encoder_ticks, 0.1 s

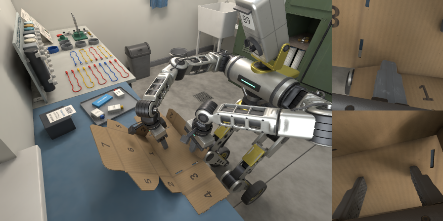R joints 99 2 -107 43 -62 97 -141, 528 -49 817, -25 0 -97, 0 -100 0, 64. L joints 118 28 -116 100 -67 65 -117, 451 71 842, 8 -15 -99, -1 -99 15, 0. Torso joints 242. Base. Camera 764 422 1428, -38 -67 -64, -86 51 -2
3172,2073,827,2536,1340,3148,441,64,3391,2361,723,3183,1285,2787,715,0,242,0,0,2048

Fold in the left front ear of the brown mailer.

3156,2071,824,2531,1338,3139,432,64,3386,2342,723,3188,1281,2783,740,0,241,0,0,2048
